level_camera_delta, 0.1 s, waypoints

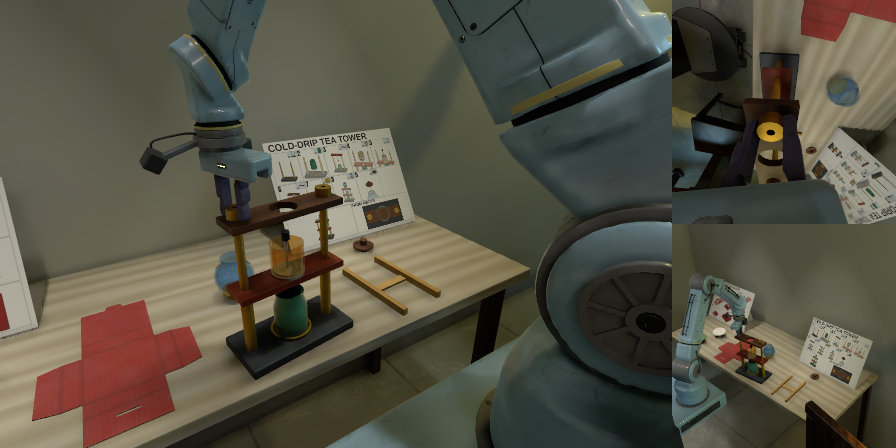R -160 203 530, 0 100 0, -81 0 59, 26. Camera 477, 0 40 92, 100 1 0

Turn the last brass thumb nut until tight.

R503499502500532500474
